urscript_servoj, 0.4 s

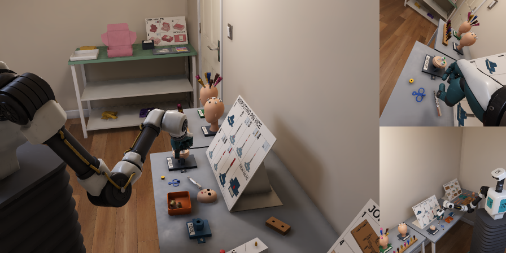R joints 16 18 100 30 -76 -15, 521 -291 109, 4 1 -100, 94 33 4, 2, tips 18 34 105, 18 58 107, 6 44 74, -10 40 66, -22 39 59. Torso joints 414. Base. Camera -492 -878 778, 80 42 -42, 45 -89 -4
servoj([0.2708, 0.3223, 1.7433, 0.5214, -1.3299, -0.2638])
rq_move(249)
set_thumb([0.018, 0.034, 0.105])
set_index([0.018, 0.058, 0.107])
set_middle([0.006, 0.044, 0.074])
set_ring([-0.010, 0.040, 0.066])
set_little([-0.022, 0.039, 0.059])
set_torso([0.414])
set_base([0.000, 0.000, 0.0000])

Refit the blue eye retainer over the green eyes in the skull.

servoj([0.2194, 0.4069, 1.6947, 0.7324, -1.2736, -0.4744])
rq_move(247)
set_thumb([0.018, 0.034, 0.107])
set_index([0.018, 0.060, 0.108])
set_middle([0.007, 0.044, 0.073])
set_base([0.000, 0.000, -0.0002])
